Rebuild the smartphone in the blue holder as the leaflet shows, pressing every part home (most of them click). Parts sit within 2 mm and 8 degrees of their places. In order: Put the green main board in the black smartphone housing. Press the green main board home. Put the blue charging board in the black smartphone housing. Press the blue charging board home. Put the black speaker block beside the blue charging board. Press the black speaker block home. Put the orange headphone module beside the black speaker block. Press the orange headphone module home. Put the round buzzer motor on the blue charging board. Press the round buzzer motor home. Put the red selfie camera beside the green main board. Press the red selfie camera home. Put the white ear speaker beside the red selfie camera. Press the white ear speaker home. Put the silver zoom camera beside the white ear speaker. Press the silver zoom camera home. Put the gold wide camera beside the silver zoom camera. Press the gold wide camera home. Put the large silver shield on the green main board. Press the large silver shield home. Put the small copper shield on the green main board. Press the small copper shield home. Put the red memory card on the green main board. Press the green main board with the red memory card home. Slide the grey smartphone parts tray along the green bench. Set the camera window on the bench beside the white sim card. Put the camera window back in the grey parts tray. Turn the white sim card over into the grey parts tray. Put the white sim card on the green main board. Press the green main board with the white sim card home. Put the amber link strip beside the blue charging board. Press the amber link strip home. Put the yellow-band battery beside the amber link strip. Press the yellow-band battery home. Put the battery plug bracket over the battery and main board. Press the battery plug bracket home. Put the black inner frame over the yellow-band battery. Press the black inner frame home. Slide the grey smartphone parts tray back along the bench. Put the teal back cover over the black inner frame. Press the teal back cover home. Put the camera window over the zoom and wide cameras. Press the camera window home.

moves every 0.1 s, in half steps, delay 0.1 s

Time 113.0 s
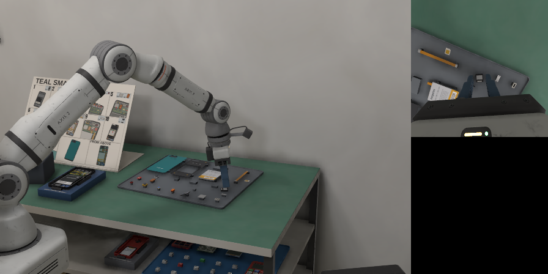C518 R518674674514599501500501400028e444570627

hold
R500510500500502500500
R498522501
R498522501
R500514500
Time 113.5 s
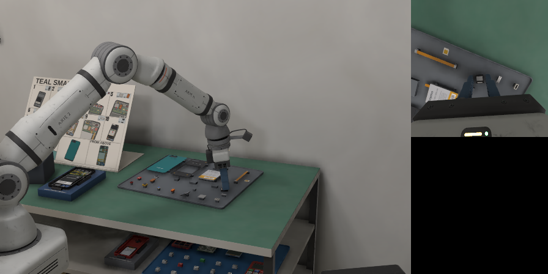C518 R518677675514599501499501400028e445571628

hold
R500502500
R500500500500500500497
hold
hold
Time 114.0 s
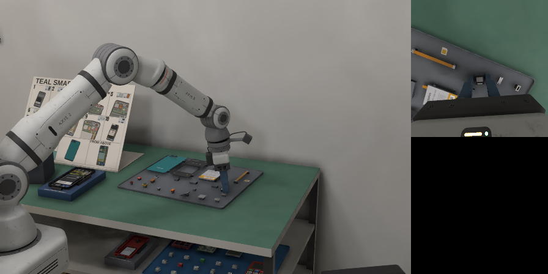C518 R518678675514599501499501400028e446572628

R500500500500500500497
hold
R500498500500500500497
hold
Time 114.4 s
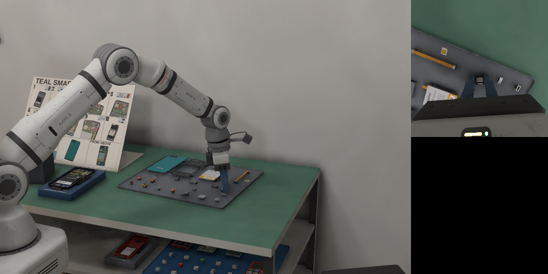C518 R518678675514599500499501400022e446572628

R500500500500500500497
hold
hold
R499498498500500500496
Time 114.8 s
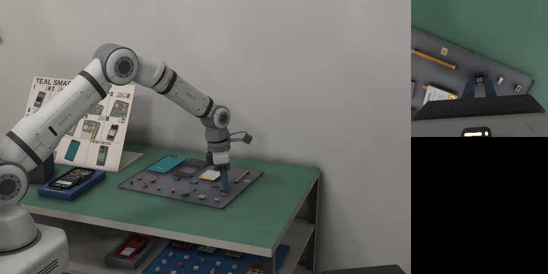C518 R518678675514599500499501400019e446572628

R499498498500500500508
hold
R500500500
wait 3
R500486500
R500472500
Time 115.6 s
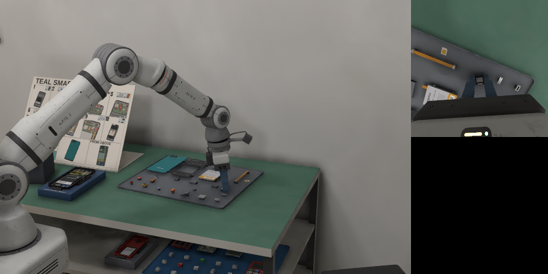C518 R518678675514599500499501400019e446572628

R496454500
R486446499500496500500
R455452499498488501500
R422466498498480501500
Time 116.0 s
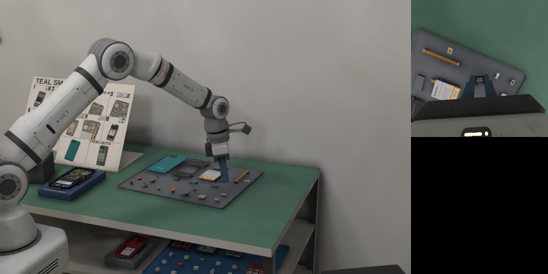C518 R517669675514599501500501400019e442567626

R401482499499474503500
R394492499499472503500
R393498497499472503500
R391500498499470503500
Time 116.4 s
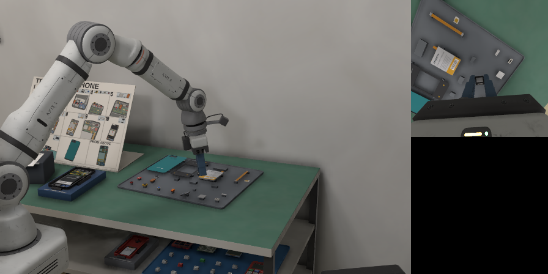C518 R494665674513599502521500402019e427553623

R390500499499470503500
R390500499499472503500
R391498498501472502500
R393498497501470502500
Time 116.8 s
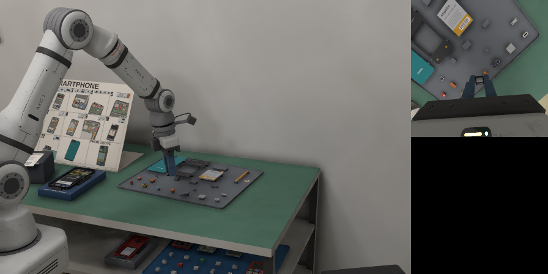C518 R473665674511599504539500408019e417547620

R391500498499470503500
R392500500499472503500
R391500498500472500500
R391498498500470500500
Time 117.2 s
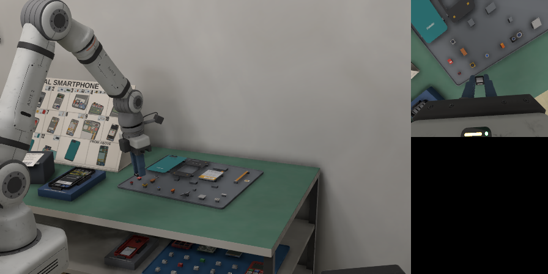C518 R450665674509599507558500419019e406541617

R391498498501470502500
R392500500501470502500
R392500500501472502500
R392500500501472502500
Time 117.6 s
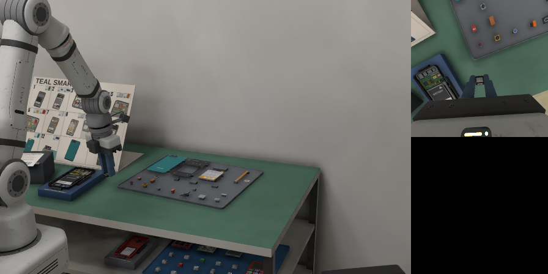C518 R423665674508599509577500436019e392536612

R392500500503470501500
R394500499502472499500
R404504500500474500500
R418510500501478502500
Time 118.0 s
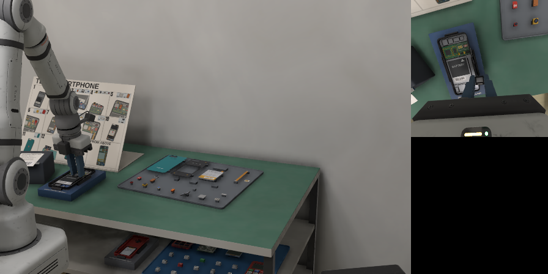C518 R403665673507599512587499451019e386535609

R447518502501486502500
R472524500501492502500
R489522502
R498516501
